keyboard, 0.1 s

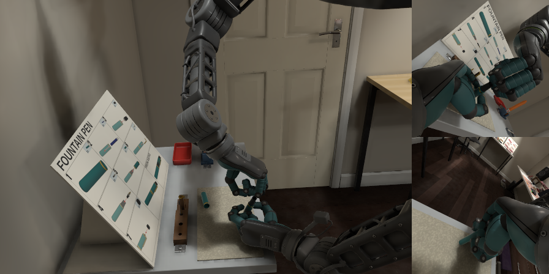R 71 481 645, -2 100 -5, 99 2 -11, 0, tips 17 40 106, 20 51 108, 7 43 70, -10 40 62. L 68 508 657, -19 0 98, 98 -1 19, 7, tips 18 -31 106, 18 -63 108, 6 -43 74, -10 -40 66. Base. Camera 559, -2 44 90, 100 6 0

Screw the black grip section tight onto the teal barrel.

L> d1 x4 index 0 3 0
